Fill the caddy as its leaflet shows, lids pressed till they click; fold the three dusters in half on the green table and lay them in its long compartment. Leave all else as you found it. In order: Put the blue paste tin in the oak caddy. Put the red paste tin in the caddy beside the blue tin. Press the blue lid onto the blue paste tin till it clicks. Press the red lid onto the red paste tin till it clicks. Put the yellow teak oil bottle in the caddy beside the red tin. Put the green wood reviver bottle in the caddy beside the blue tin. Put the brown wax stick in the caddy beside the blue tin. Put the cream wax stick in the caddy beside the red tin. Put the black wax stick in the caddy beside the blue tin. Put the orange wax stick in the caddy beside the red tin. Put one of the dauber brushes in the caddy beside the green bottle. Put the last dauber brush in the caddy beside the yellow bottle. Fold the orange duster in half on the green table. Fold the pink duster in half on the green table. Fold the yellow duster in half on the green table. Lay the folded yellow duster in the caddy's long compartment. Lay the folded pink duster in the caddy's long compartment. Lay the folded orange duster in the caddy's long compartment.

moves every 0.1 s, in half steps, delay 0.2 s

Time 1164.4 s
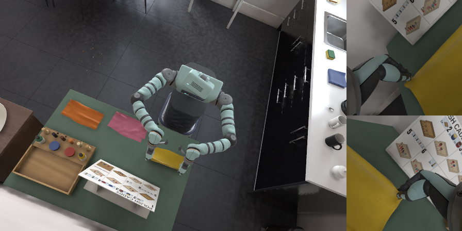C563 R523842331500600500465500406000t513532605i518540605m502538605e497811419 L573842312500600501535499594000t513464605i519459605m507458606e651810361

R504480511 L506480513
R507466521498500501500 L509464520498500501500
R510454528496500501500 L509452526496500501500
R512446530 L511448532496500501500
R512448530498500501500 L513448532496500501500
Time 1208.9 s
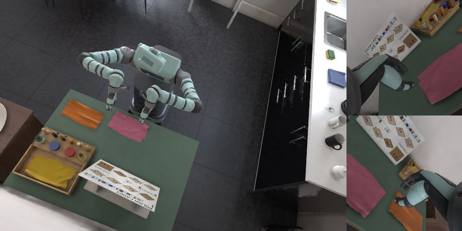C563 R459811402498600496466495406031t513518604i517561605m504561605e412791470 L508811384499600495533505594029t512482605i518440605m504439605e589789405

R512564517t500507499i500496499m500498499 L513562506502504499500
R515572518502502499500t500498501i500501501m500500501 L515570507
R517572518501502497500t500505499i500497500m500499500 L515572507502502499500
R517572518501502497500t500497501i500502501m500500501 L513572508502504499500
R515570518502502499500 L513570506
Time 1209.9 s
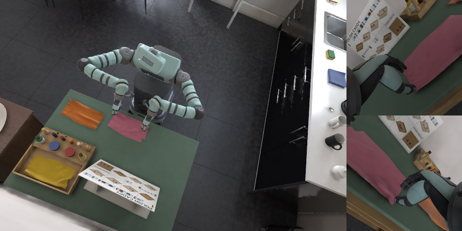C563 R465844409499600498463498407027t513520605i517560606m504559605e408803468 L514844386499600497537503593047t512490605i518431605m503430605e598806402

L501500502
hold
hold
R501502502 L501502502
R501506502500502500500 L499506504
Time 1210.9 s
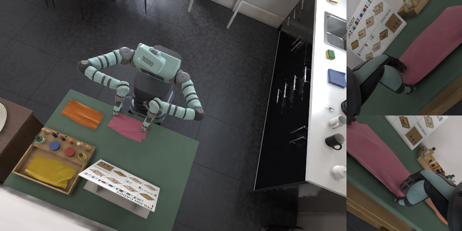C563 R466850410499600498462498408028t513519604i517560606m504559605e409806467 L515850387499600498538502592047t512490605i518431605m503430605e599809401

hold
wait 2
L501498502t500494500i500505500m500505500
L501500502
Lt500494500i500505500m500505500
Lt500495500i500505500m500505500
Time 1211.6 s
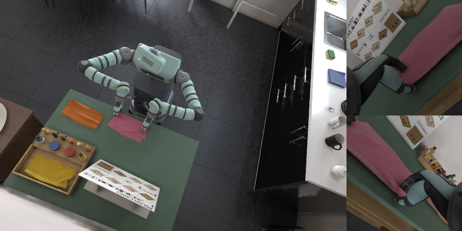C563 R466851410499600498462498408028t513519604i517560606m504559605e409807467 L515851387499600498538502592045t512489605i518432605m504431605e599810401

Lt500496500m500505500
Lt500496500i500505500m500505500
Lt500496500i500504500m500505500
Lt500496500i500504500m500505500
Lt500495500i500504500m500505500
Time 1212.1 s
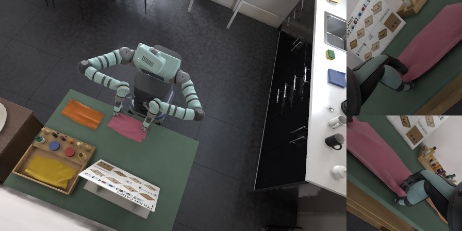C563 R466851410499600498462498408028t513519604i517560606m504559605e409807467 L515852387499600498538502592029t512482605i518439605m504440605e599810401

Lt500495500i500504500m500505500
Lt500495500i500504500m500505500
Lt500495500i500504500m500505500
Lt500495500i500505500m500505500
Lt500495500i500505500m500505500
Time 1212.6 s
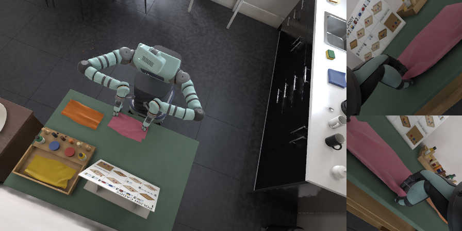C563 R466851410499600498462498408028t513519604i517560606m504559605e409807467 L515852387499600498538502592016t513475605i518446605m504447605e599810401

Lt500494500i500505500m500505500
Lt500494500i500505500m500506500
Lt500494500i500506500m500506500
Lt500492499i500506499m500507499
Lt500493499i500507499m500508499
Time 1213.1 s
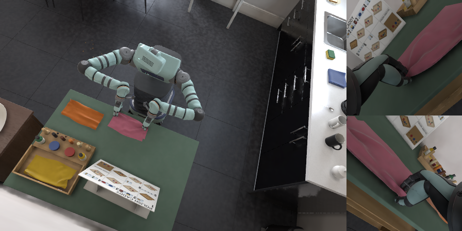C563 R466851410499600498462498408028t513519604i517560606m504559605e409807467 L515852387499600498538502592004t513469605i518452606m504454606e599810401

Lt500496498i500507498m500503498
Lt500496498i500507498
Lt500487496i499506498m501506497
Lt502476492i498511495m501510496
Lt503467486i497517492m501513494
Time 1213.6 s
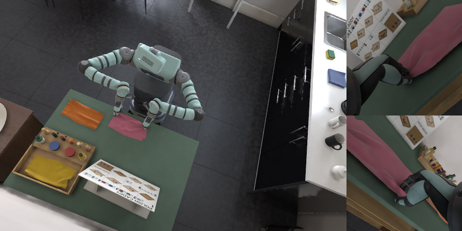C563 R466851410499600498462498408028t513519604i517560606m504559605e409807467 L514851387499600498538502592002t513471606i518456606m503456607e599810401

Lt503466484i498520490m501514493
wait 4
R503498501
hold
R501498502
hold
R501498502
hold
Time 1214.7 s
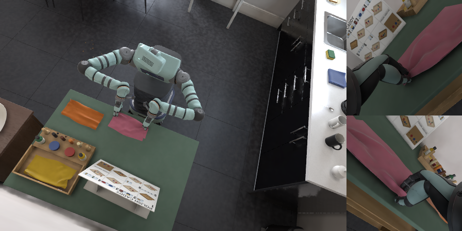C563 R466852410499600498462498408028t513519604i517560606m504559605e409807467 L514851387499600498538502592000t512469606i517455606m502457607e599810401

R501500502
Rm500501500
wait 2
Rt500505500i500494500m500495500
hold
Rt500505500i500494500
Rt500504500i500493500m500495500
Rt500504500i500493499m500495500
Rt500504500i500492499m500495500
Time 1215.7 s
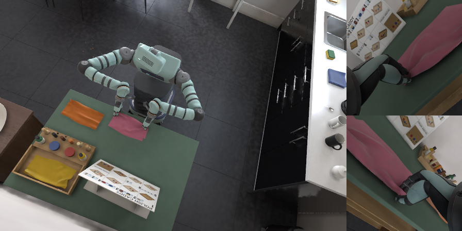C563 R466852410499600498462498408019t513524605i517555606m504556605e409807467 L514851387499600498538502592000t512469606i517455606m502457607e599810401

Rt500504500i500492499m500495500
Rt500505500m500495500
Rt500505500i500495500m500495500
Rt500506500i500495500m500494500
Rt500507500i500494499m500494500
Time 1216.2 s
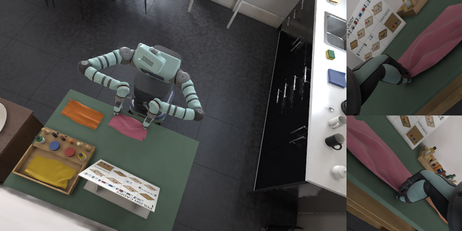C563 R466852410499600498462498408007t513528605i517546605m504550606e409807467 L514851387499600498538502592000t512469606i517455606m502457607e599810401

Rt500503499i500493498m500494499
R501500502m500493499
Ri500497499m500493499
Rt501510497i499495498m500497498
R503498503t502521493i499489495m501495496
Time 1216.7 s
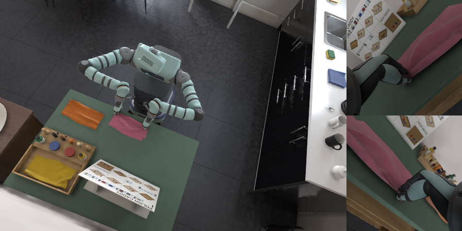C563 R466852410499600498462498408003t512528606i518542606m503544606e409807467 L514851387499600498538502592000t512469606i517455606m502457607e599810401

Rt504531488i498484492m501493495
Rt504534485i497483491m501491495
R501500502
hold
R501498502
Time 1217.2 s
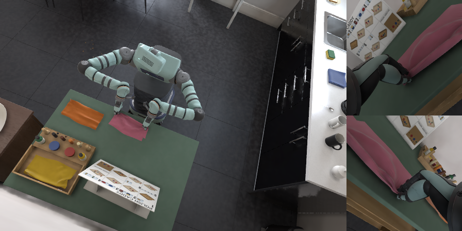C563 R466852410499600498462498408000t511530605i519540605m504543605e409807467 L514851387499600498538502592000t512469606i517455606m502457607e599810401

hold
hold
R501500502
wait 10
R500496500 L501496502
R500492500 L501490502
R500482500497500499500 L500482500
R500474500 L499474498498500501500
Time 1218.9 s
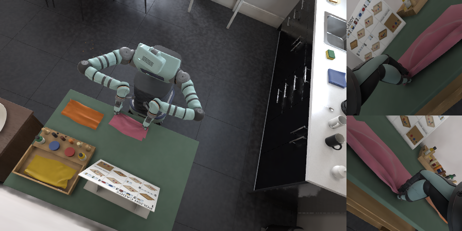C563 R466851410499600498462498408000t510530605i518540605m506543605e409807467 L514851387499600498538502592000t512469606i517455606m502457607e599810401

R500470500498500501500 L499470498
R499472498496500501500 L499472498498500501500
R499476498 L499474498
R500478500498502501500 L500478500498500501500
R500484500 L500484500
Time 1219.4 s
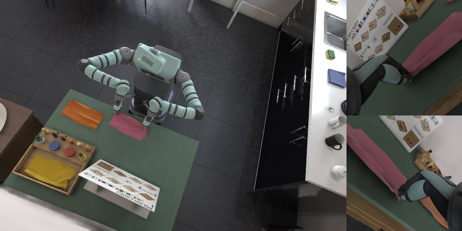C563 R466845409499600496462496408000t510530605i518540605m506543605e409804468 L514845386499600497539503592000t512469606i517455606m502457607e598807401

R500488500 L500490500498500501500
L501494502
hold
hold
hold
hold
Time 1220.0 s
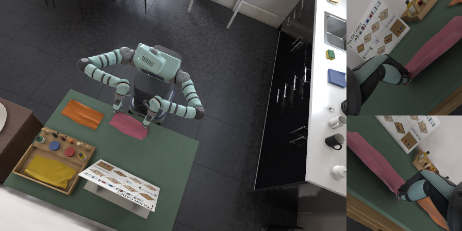C563 R466842409499600495461495408000t510530605i518540605m506543605e409802468 L514842386498600496539505592000t512469606i517455606m502457607e598805402

hold
L503498501
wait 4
R499490498 L497488499
R496478493499500503500 L496478495498500501500
R490462484497498503500 L492462488496500501500
R488448477494498502500 L488446483494498502500
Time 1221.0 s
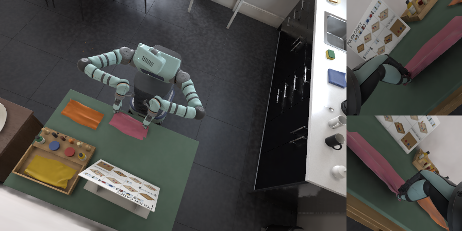C563 R465842408499600495461495408000t510530605i518540605m506543605e409802468 L514841385498600496539505592000t512469606i517455606m502457607e598805402

R487440475492500503500 L486440484492500503500
R488440477495500504500 L486438484495500504500
R490438478495500504500 L490438484495498504500
R492438482494498502500 L494438487494498502500
R492436484494498502500 L494436489
